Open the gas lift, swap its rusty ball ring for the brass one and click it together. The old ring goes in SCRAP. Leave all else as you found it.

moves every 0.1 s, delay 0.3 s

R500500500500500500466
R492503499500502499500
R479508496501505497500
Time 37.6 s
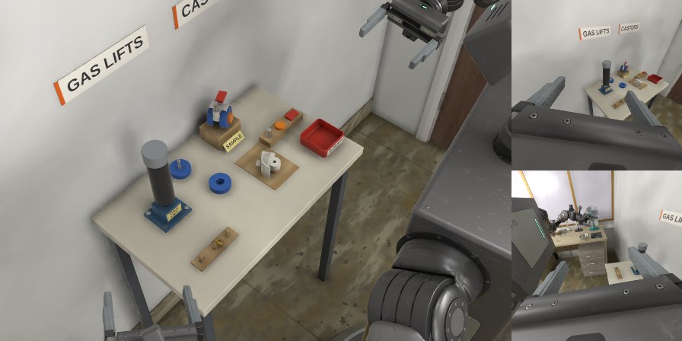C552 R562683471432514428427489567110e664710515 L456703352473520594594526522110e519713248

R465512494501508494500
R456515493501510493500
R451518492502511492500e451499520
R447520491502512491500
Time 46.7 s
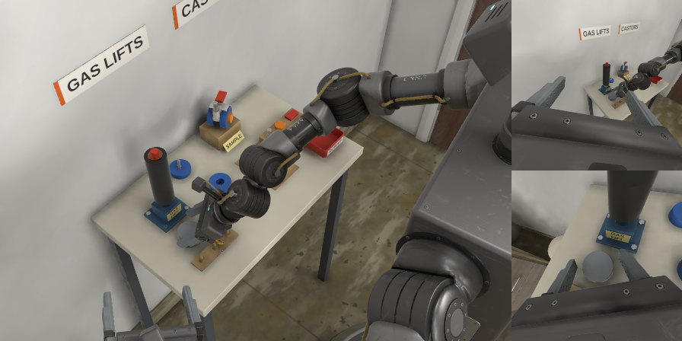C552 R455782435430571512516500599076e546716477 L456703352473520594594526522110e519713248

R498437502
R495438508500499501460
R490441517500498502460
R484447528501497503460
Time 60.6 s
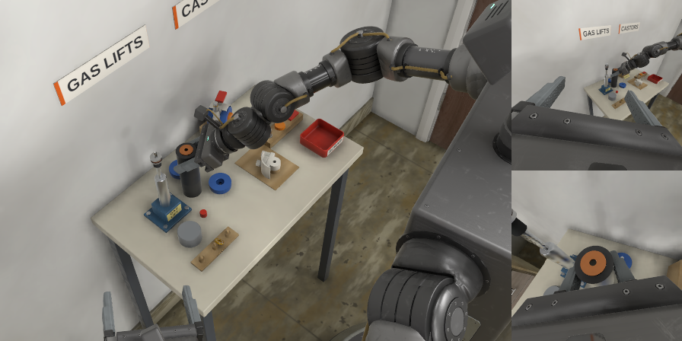C552 R451766471422561509512500599049e559710500 L456703352473520594594526522110e519713248

hold
R500498500
R500485500
R500469500
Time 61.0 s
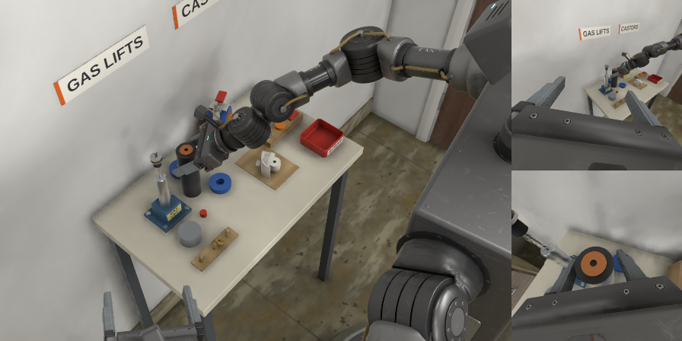C552 R451766471421561509512500599070e559710500 L456703352473520594594526522110e519713248

R500452498
R499444493500498499468
R496440484500495499500
R494444473500491498500
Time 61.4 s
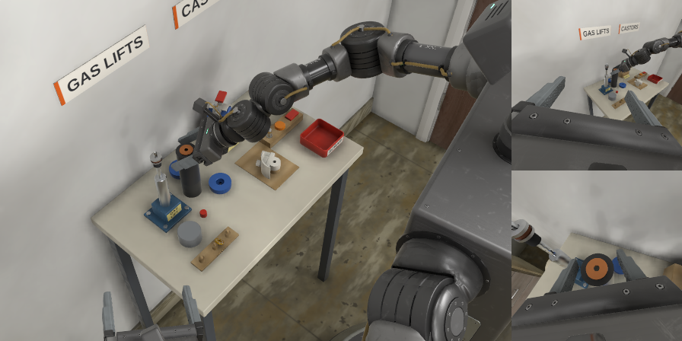C552 R451756470421561509512500599070e559705502 L456703352473520594594526522110e519713248

R491454461500487497500
R488465455500484497500
R485489465500488497500
R485509482
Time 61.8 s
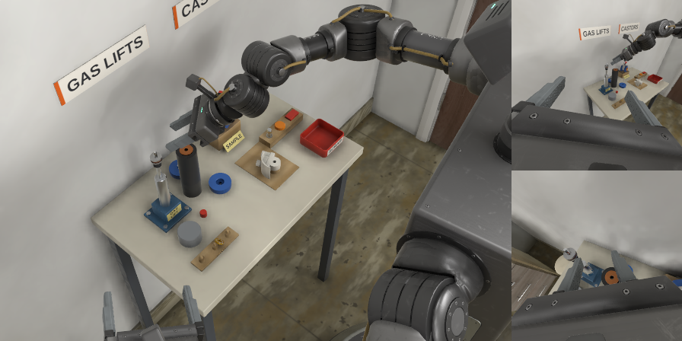C552 R449735461422563501501500600038e553693500 L456703352473520594594526522110e519713248

R489515495
R496509500
hold
hold
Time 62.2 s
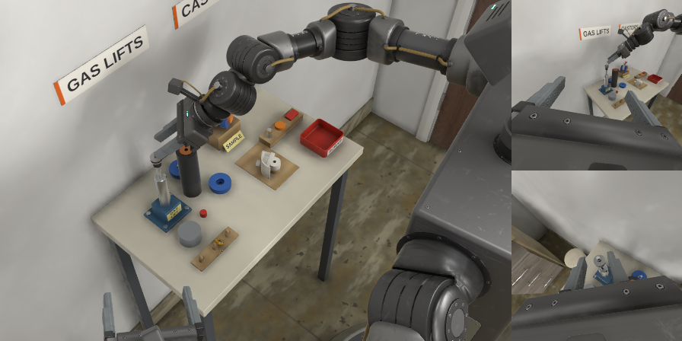C552 R444734452424565493491500600038e547691494 L455703352473520594594526522110e519713248

hold
hold
R500500501500499500500
R500500501
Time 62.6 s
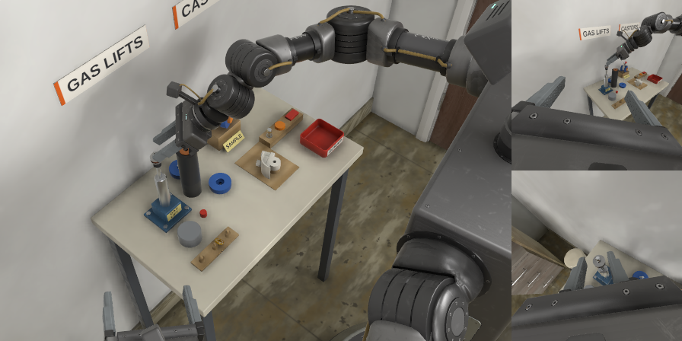C552 R444735452424565493491500600038e547692494 L456703352473520594594526522110e519713248

R500500501
hold
hold
R497505500
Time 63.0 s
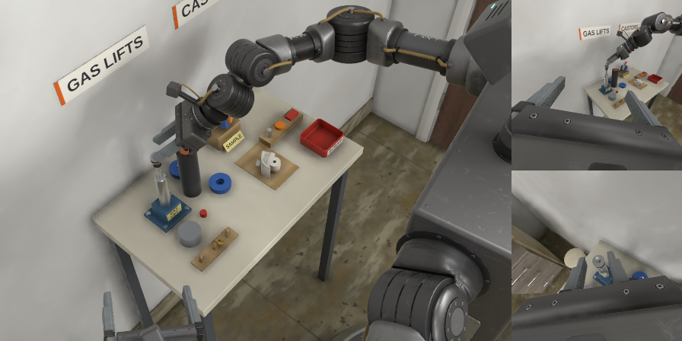C552 R444735452424565492490500600038e548692494 L456703352473520594594526522110e519713248

R495510500
R494513499
R494511499
R496507499
R499503500
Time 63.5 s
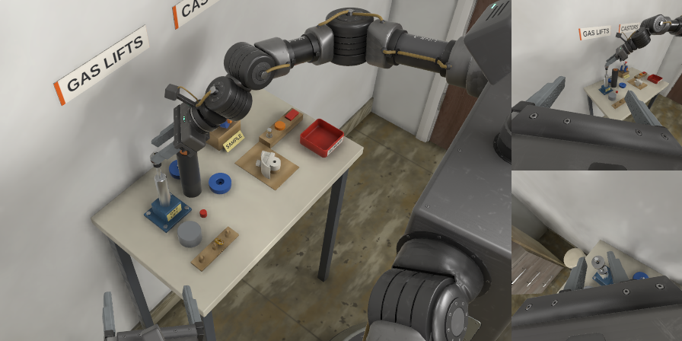C552 R442738452424565492490500600038e547693493 L456703352473520594594526522110e519713248

hold
R501500501500500500462
hold
hold
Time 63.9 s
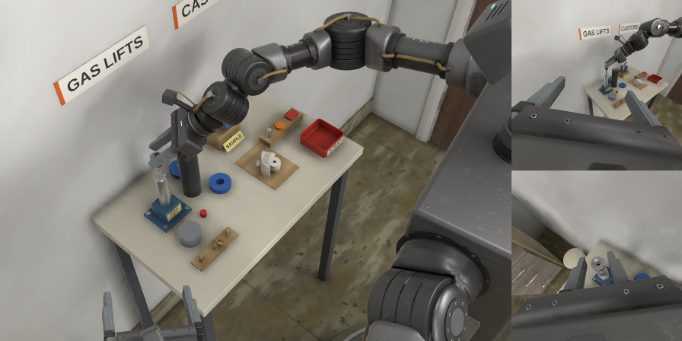C552 R441740452424565492490500600038e547694492 L456703352473520594594526522110e519713248

hold
hold
hold
R500493500
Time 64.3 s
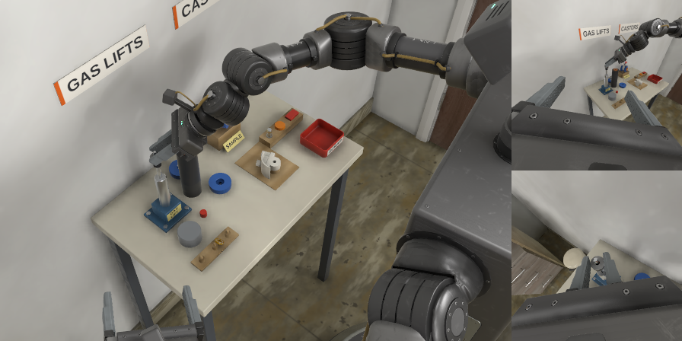C552 R441740452424565492490500599024e547694492 L456703352473520594594526522110e519713248

R500487500
R500481500
R500481499
R503479495
R507482489
R514502480500498500500
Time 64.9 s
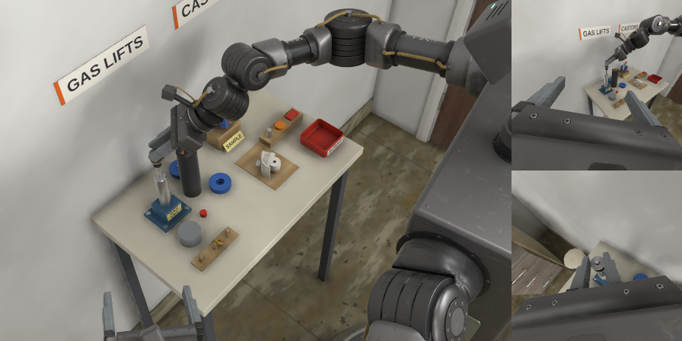C552 R441735452424565492490500600024e546691493 L456703352473520594594526522110e519713248

R518524473
R521540469500497500500
R521543469500497500500
R521543469500497500500
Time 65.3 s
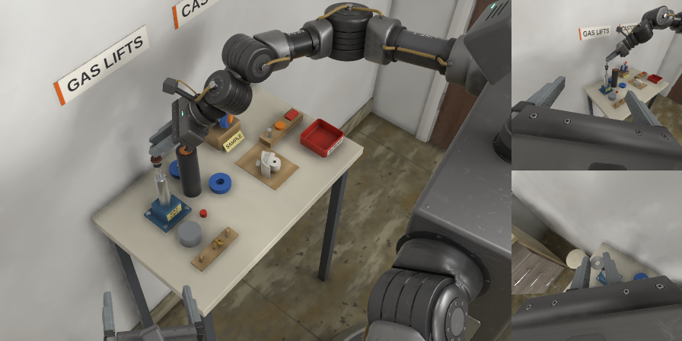C552 R445732447424565492489500599024e546691493 L456703352473520594594526522110e519713248

R521542469500497500500
R522543468500497500500
R521542470500497500500
R521544470499497500500
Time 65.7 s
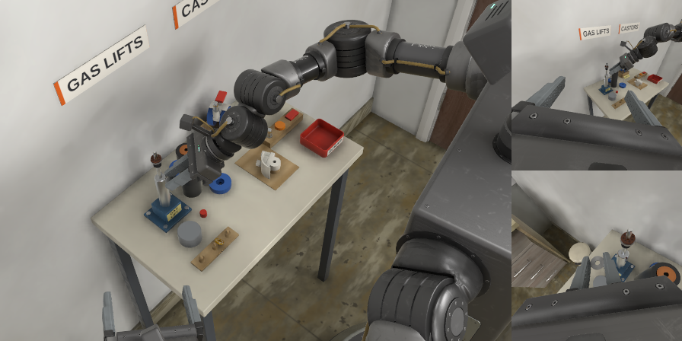C552 R452748435425565489485500599024e548703490 L456703352473520594594526522110e519713248

R519544472
R515548477500498500500
R511548484
R506540491
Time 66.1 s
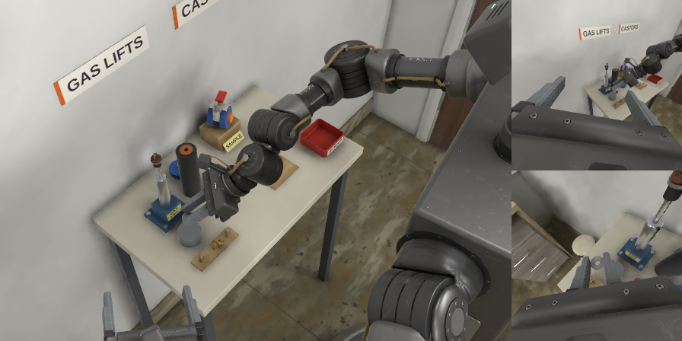C552 R460765423425565486482500598024e551714486 L456703352473520594594526522110e519713248

R503527497
R501515500
R501509500
hold
